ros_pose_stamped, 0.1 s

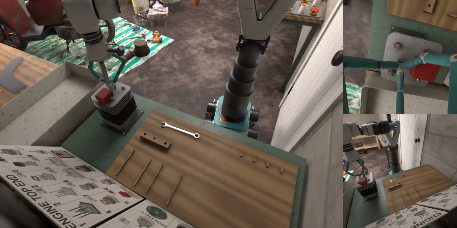R 477 -492 168, 0 0 -100, 89 -45 0, 6, tips 0 -9 166, 9 5 167, -7 5 167. Base. Camera 905 -74 662, -57 -25 -78, -32 94 -7
pose: {position: {x: 0.4765, y: -0.4915, z: 0.1683}, orientation: {x: -0.852, y: -0.523, z: -0.002, w: 0.001}}
gripper: {position: 0.0057}
thumb: {thumb_x: 0.0000, thumb_y: -0.0086, thumb_z: 0.1665}
index: {index_x: 0.0088, index_y: 0.0053, index_z: 0.1672}
middle: {middle_x: -0.0074, middle_y: 0.0050, middle_z: 0.1668}
base: {forward: 0.0000, left: 0.0000, turn_left: 0.000}

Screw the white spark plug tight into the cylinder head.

pose: {position: {x: 0.4770, y: -0.4908, z: 0.1697}, orientation: {x: -0.974, y: -0.226, z: -0.002, w: 0.001}}
gripper: {position: 0.0000}
thumb: {thumb_x: 0.0000, thumb_y: 0.0023, thumb_z: 0.1596}
index: {index_x: -0.0038, index_y: -0.0020, index_z: 0.1587}
middle: {middle_x: 0.0042, middle_y: -0.0032, middle_z: 0.1584}
base: {forward: 0.0001, left: 0.0000, turn_left: 0.000}
